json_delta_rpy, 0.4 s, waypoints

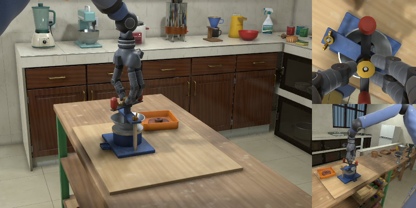R 711 -44 200, 0 0 -100, 40 -92 0, 19, tips 0 -21 176, 15 20 178, -15 20 178. Base. Camera 206 -1338 616, 41 86 -30, 90 -43 2

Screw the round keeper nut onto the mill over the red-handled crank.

{"arm": {"position": {"x": 2.1, "y": -0.2, "z": -0.5}, "rotation": {"roll": 0.2, "pitch": 0.6, "yaw": -45.7}, "grip": 0.02, "thumb": {"thumb_x": 0.0, "thumb_y": 16.4, "thumb_z": -6.2}, "index": {"index_x": 0.0, "index_y": -11.7, "index_z": -4.2}, "middle": {"middle_x": 0.0, "middle_y": -12.4, "middle_z": -4.3}}, "base": {"forward": 0.0, "left": 0.1, "turn_left": 0.0}}
